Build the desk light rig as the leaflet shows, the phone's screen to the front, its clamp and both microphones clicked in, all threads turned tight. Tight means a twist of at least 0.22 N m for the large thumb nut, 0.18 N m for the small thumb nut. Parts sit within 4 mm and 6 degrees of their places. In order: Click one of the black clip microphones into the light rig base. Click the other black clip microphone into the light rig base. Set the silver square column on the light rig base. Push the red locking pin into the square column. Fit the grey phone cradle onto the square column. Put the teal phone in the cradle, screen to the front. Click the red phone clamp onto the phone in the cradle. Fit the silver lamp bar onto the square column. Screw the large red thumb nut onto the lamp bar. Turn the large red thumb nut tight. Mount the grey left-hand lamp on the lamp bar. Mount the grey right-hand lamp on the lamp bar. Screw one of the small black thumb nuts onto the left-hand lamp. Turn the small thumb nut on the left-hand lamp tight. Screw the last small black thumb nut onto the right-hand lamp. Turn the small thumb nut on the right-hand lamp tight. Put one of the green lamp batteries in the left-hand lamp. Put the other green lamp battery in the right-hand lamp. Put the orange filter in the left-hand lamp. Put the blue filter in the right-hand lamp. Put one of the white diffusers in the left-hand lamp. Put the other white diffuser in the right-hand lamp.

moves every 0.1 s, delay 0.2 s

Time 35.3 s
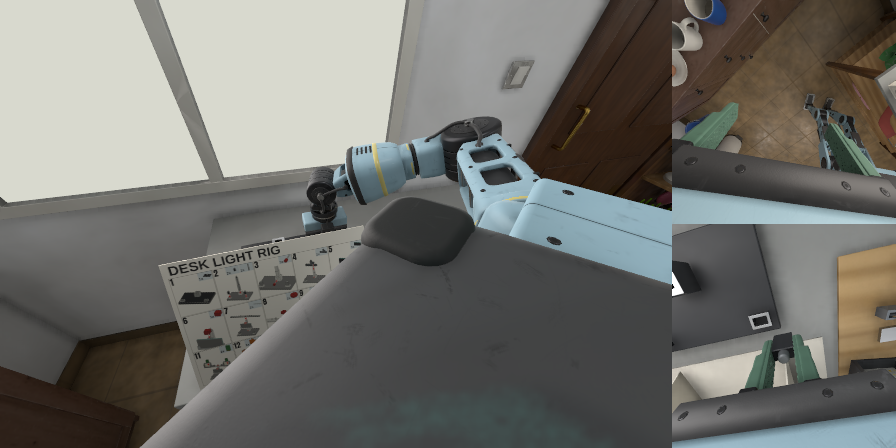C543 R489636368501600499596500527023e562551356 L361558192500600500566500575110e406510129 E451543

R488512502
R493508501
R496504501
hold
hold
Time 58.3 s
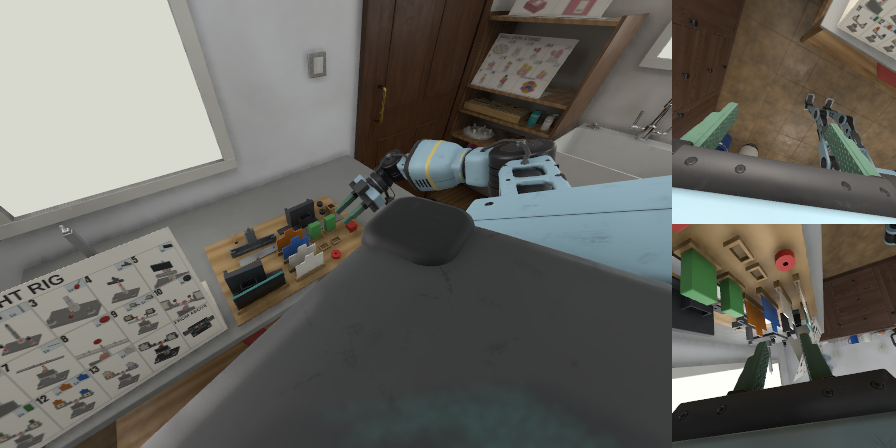C543 R502621387425557467543503410040e583557348 L361558192500600500566500575110e406510129 E451543

R519508504497515510500
R519509504497515510500
R520509505498515510500
R520508506499515510500
R520508505500515510500
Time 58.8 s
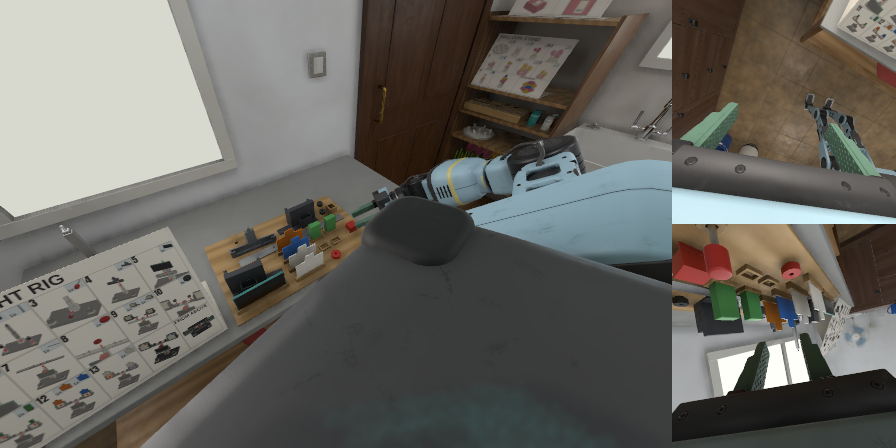C543 R513626389409541487515502401040e591555343 L361558192500600500566500575110e406510129 E451543

R520508505501514510500
R520508506501514511500
R520507506501515511500
R520507506501515510500
R520507506501514510500
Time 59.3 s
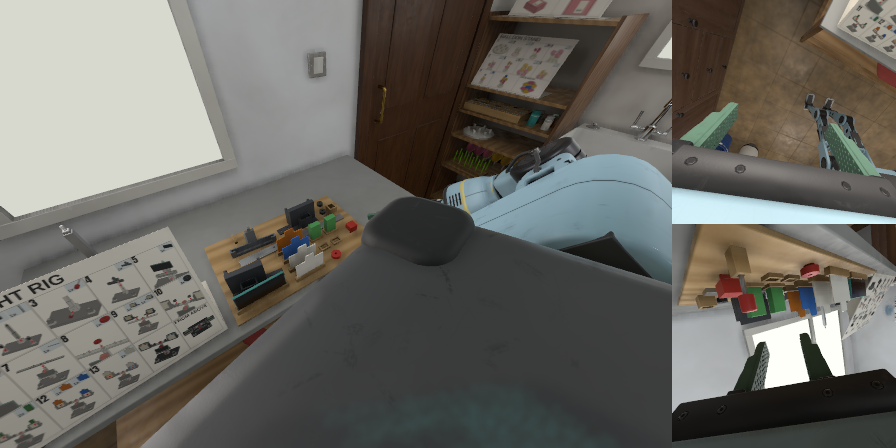C543 R524630393403522514486503401040e593556341 L361558192500600500566500575110e406510129 E451543

R519507505501513509500
R514506504501511507500
R509503503501507505500
R505502501
R501501500500501501500
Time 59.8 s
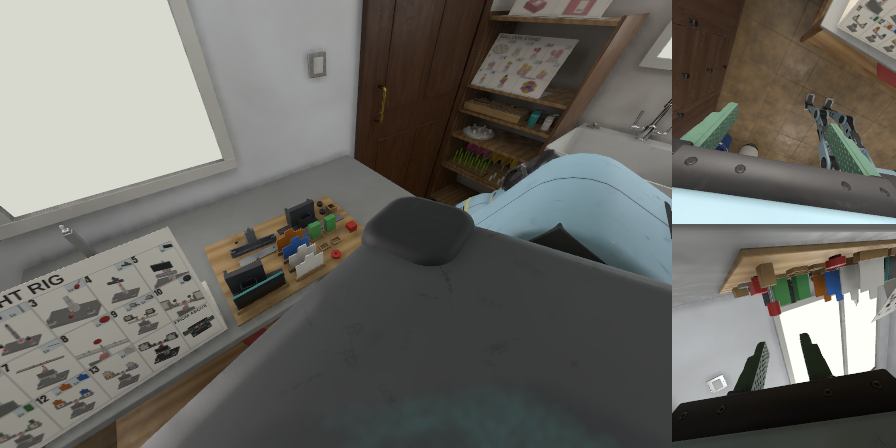C543 R534634395407506537463500407040e593561341 L361558192500600500566500575110e406510129 E451543

R500500500
hold
hold
hold
R499500500
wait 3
R493508503
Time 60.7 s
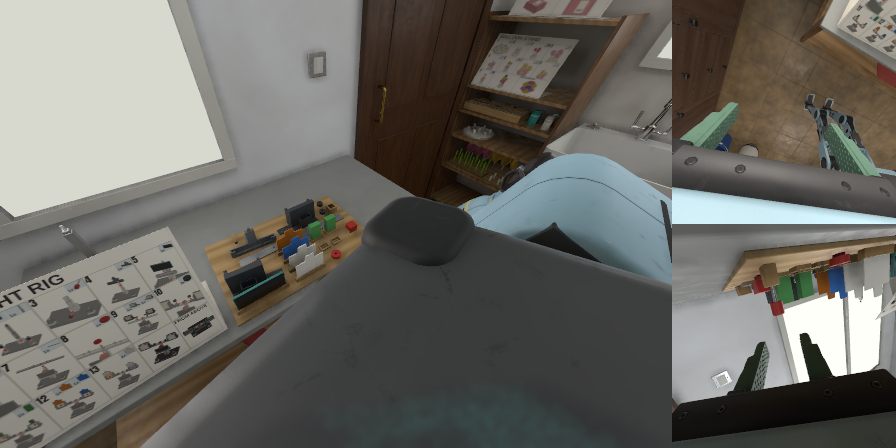C543 R535634396408505538462500408040e592562341 L361558192500600500566500575110e406510129 E451543

R486515506
R484516508500501500500
R484513508
R485509507
R487504506
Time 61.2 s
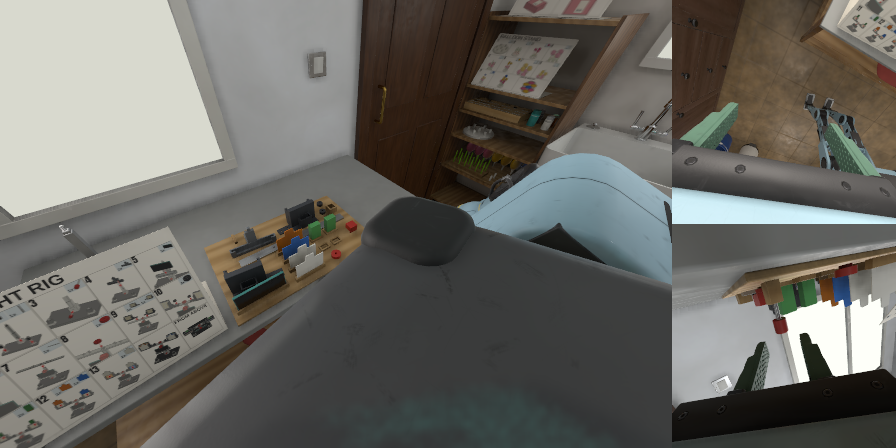C543 R529640398408505539461500408040e589568341 L361558192500600500566500575110e406510129 E451543

R490502504
R493502503e494500503
hold
hold
hold
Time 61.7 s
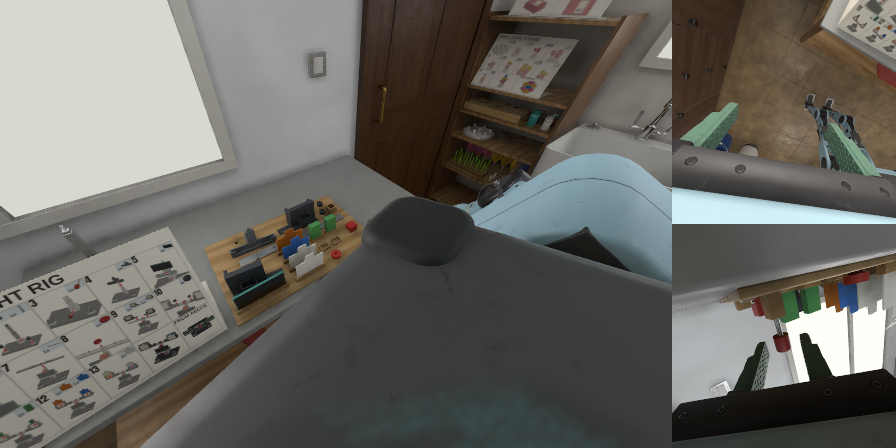C543 R523642401408505539461500408040e586572343 L361558192500600500566500575110e406510129 E451543

R500500500500500500460
hold
hold
hold
hold
hold
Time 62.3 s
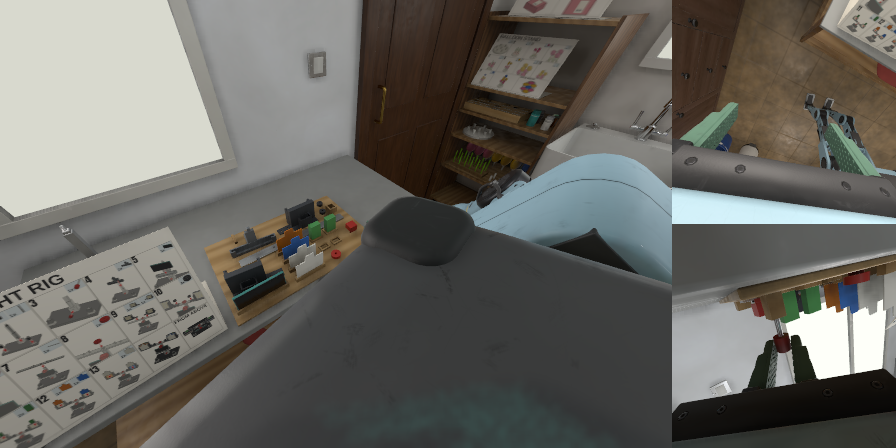C543 R523642401408505539461500408017e585572343 L361558192500600500566500575110e406510129 E451543

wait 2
R500481500
R499463499500500499500
R496459497501497496500
R491466493503493493500
R486475492504490490500
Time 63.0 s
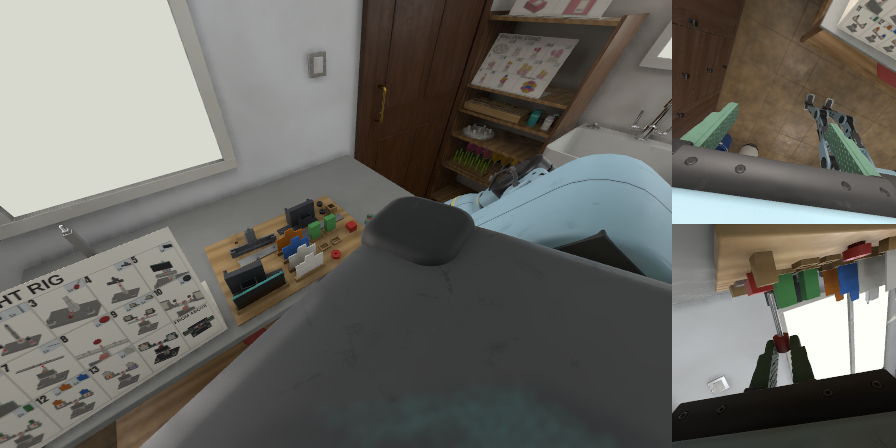C543 R523632400408506539461501408016e589564343 L361558192500600500566500575110e406510129 E451543

R484483490504488488500
R483487489504488488500
R483487489504488487500
R483487489504487487500
R484487489505487487500
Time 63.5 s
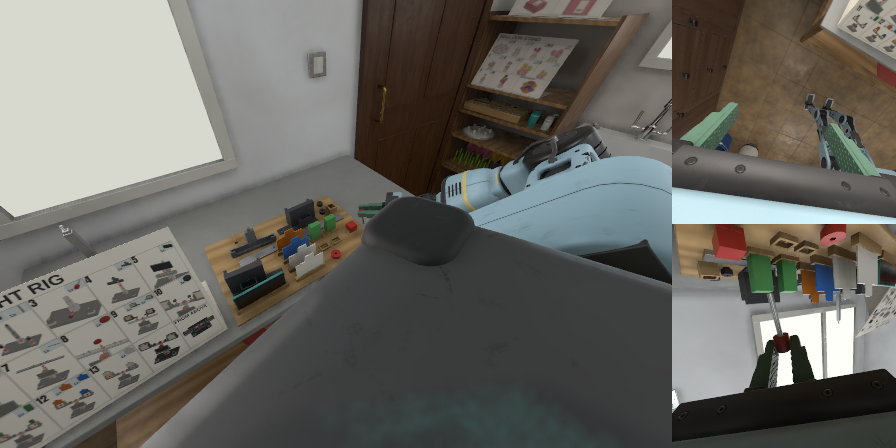C543 R514620395405523521482514403016e595551340 L361558192500600500566500575110e406510129 E451543

R484487489506488488500
R484486490507488489500
R483487490507488489500
R484487490508488488500
R484486490509488489500
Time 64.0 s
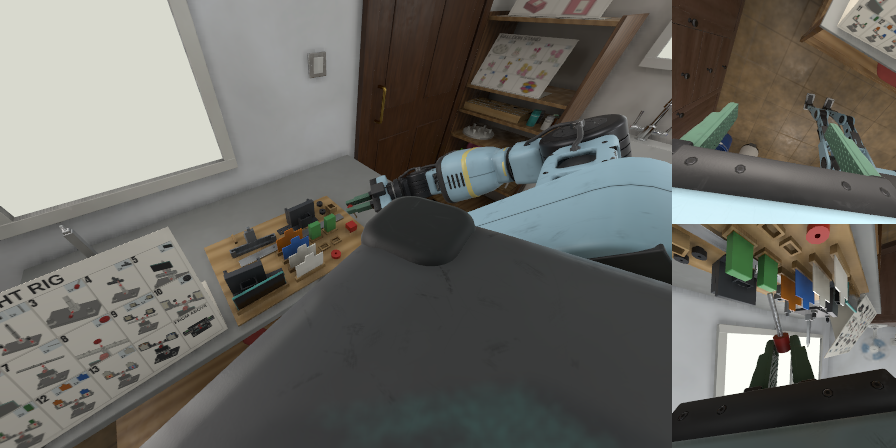C543 R505612389410544503509526404016e597545339 L361558192500600500566500575110e406510129 E451543

R484486490509487490500
R484487490509487490500
R484487491509488490500
R484486491510488491500
R484486491511488491500
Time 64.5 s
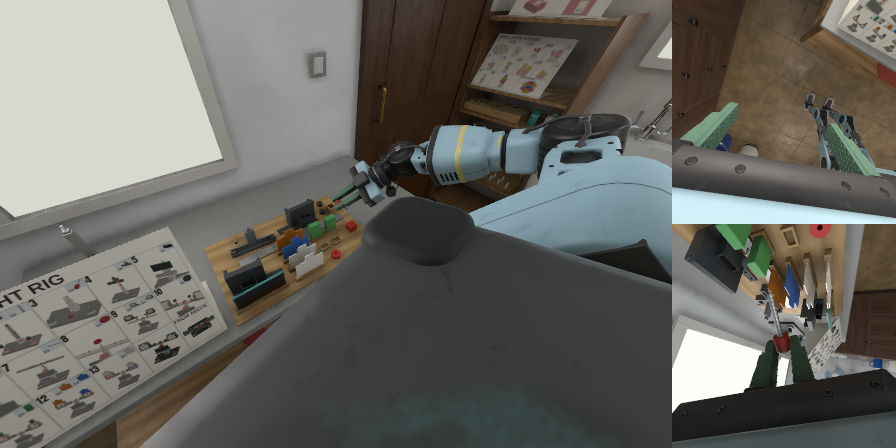C543 R496605383421561493537538415016e595544340 L361558192500600500566500575110e406510129 E451543

R485486491511488492500
R484486492511488493500
R484486492512488493500
R484485492512488493500
R484485492512488494500
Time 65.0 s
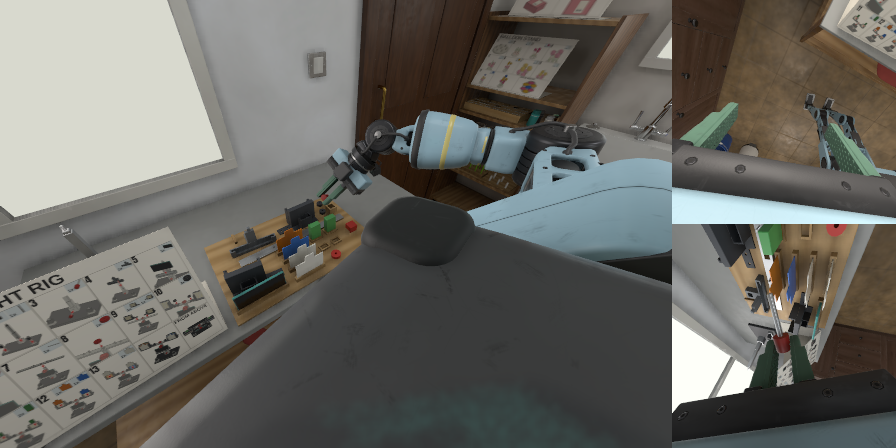C543 R488597378434574490561546436016e591549344 L361558192500600500566500575110e405510129 E451543

R483485492513488495500
R483485493513488496500e483507509
R484485493513488496500
R483485493513488496500
R483485492513488497500
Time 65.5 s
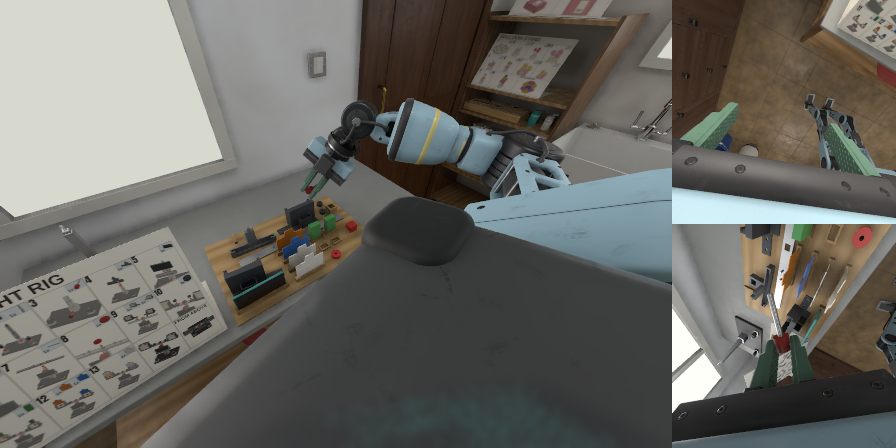C543 R479589374444582496578551464016e582555348 L361558192500600500566500575110e406510129 E451543

R484485493512489498500
R486486494511490498500
R489490495509492498500
R492494496506494499500
R496497498
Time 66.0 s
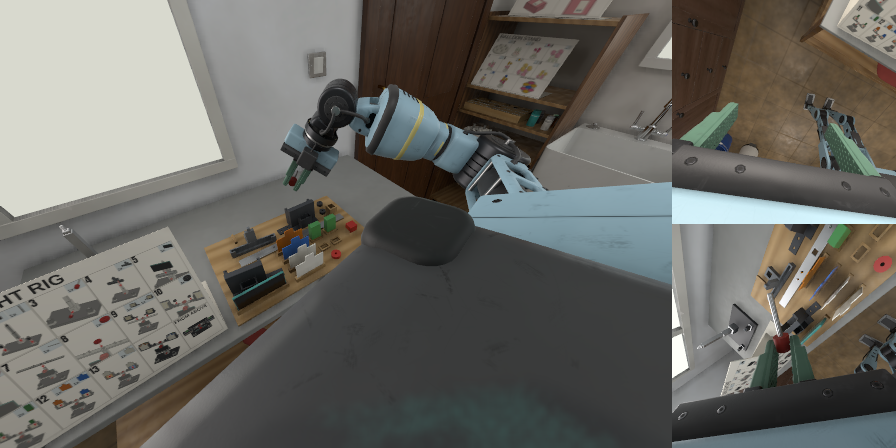C543 R470581370448585504585552493016e572558353 L361558192500600500566500575110e406510129 E451543

hold
R500500500500500500500
hold
R500500500
B503500506
B509499518
B515498530
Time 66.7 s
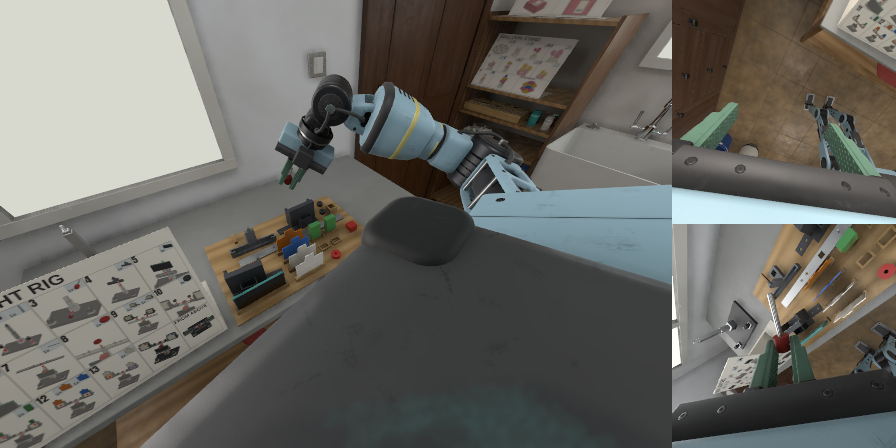C543 R469580369448585506586552499016e569559354 L361558192500600500566500575110e406510129 E451543

B520498541
B525497551
B529497560
B532497566
B535497572
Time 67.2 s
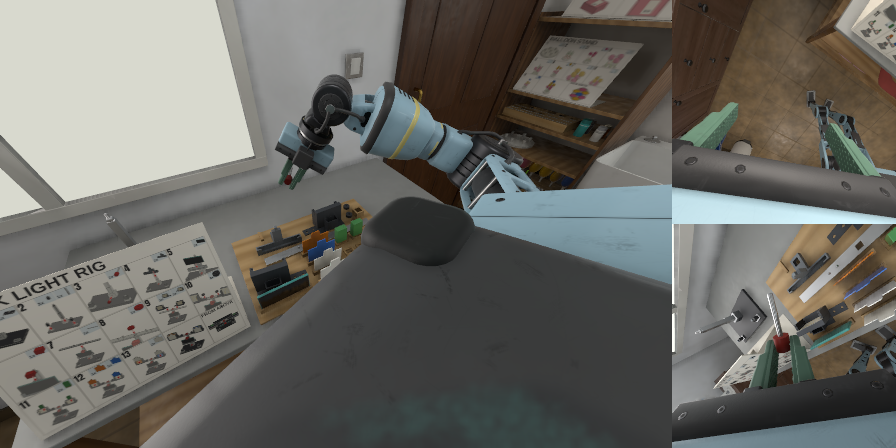C543 R469580369448585505586552499016e569559354 L361558192500600500566500575110e405510129 E451543

B536497575
B536498575
B535498573
B534497570
B532497565
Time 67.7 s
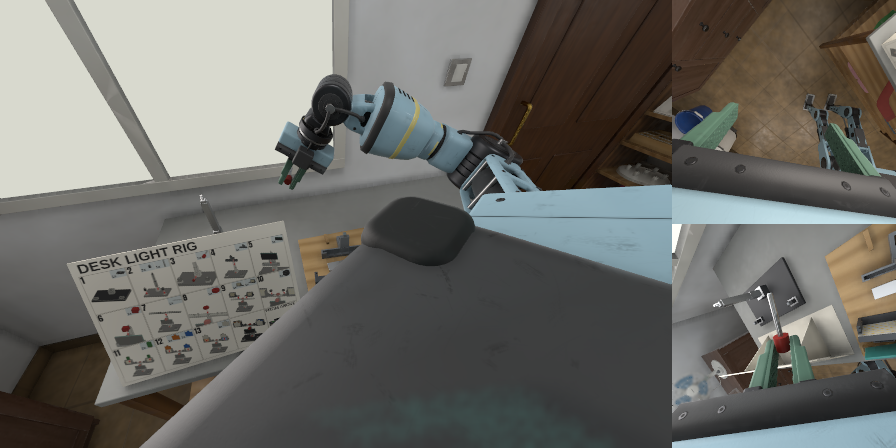C543 R469580369448586505586552499016e569559353 L361558192500600500566500575110e406510129 E451543

B528497557
B523498548
B518498538
B512499527
B507499515
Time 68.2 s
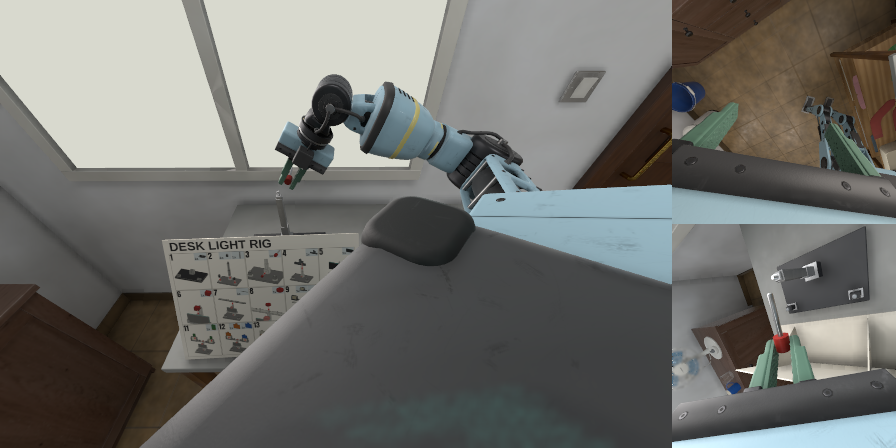C543 R469580369449586505586552499016e569559353 L361558192500600500566500575110e406510129 E451543

hold
hold
hold
hold
hold
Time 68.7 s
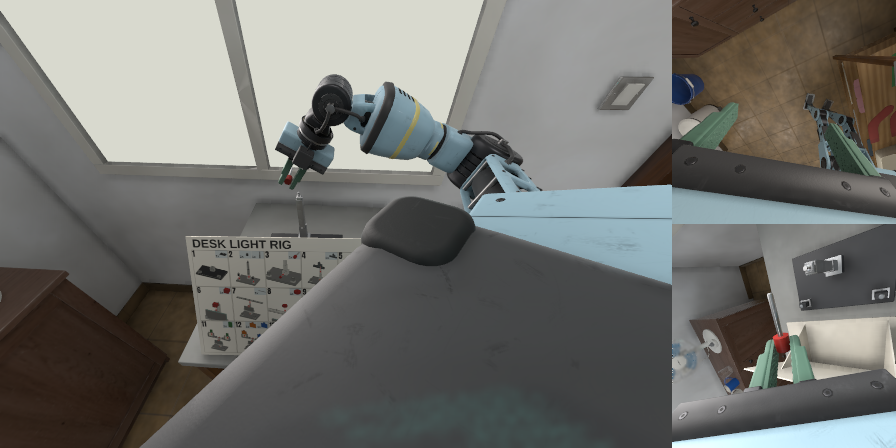C543 R469580369448585506586552499016e569559353 L361558192500600500566500575110e406510129 E451543

hold
hold
hold
hold
Re503491500
Re505484500
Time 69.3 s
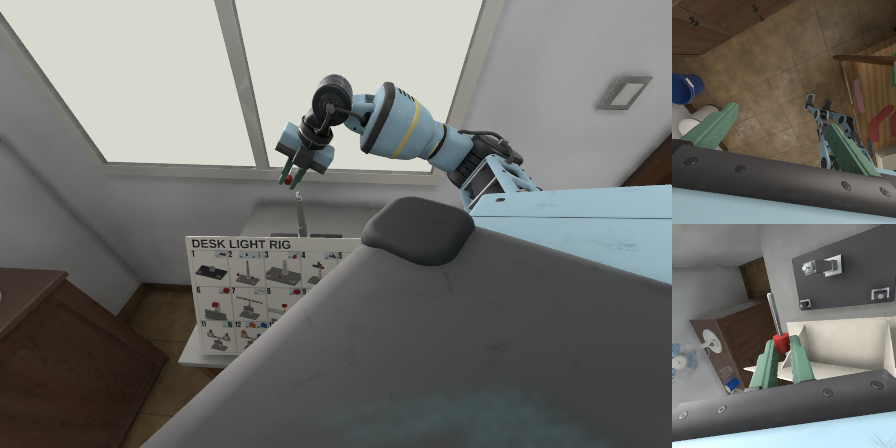C543 R469580369448585506586552499016e569559354 L361558192500600500566500575110e405510129 E451543

Re505484500
Re504487500
Re503488500
Re504488499
Re503488499
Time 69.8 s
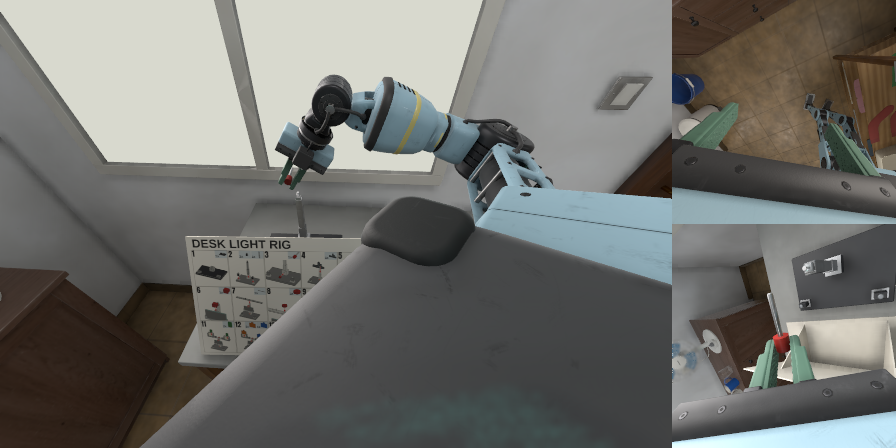C543 R469580369448586506586552499016e571552354 L361558192500600500566500575110e406510129 E451543

Re503488499
Re503490499
R500500500e502490499
Re502489499
Re502490499
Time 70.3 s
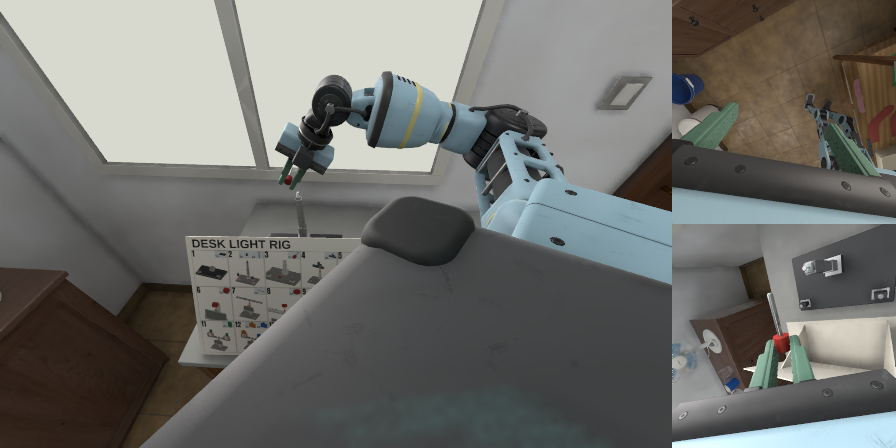C543 R469580369448585506586552499016e572546353 L361559192500600500566500575110e405510129 E451543

Re502490499
Re501489499
Re500490499
Re502488498
Re501488498
